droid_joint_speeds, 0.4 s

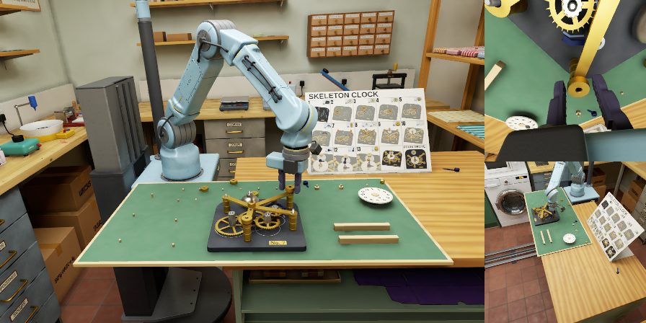R joints 42 35 0 95 -15 58 62, 456 -363 91, 0 0 -100, -86 50 0, 32. Torso joints 523. Base. Camera 364 -1122 482, -6 92 -38, 100 4 -5

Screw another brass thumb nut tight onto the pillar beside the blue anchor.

[0.33, -0.02, 0.55, 0.08, -0.40, 0.00, -1.87, 0.55, 0.000, 0.000, 0.000, 0.000]
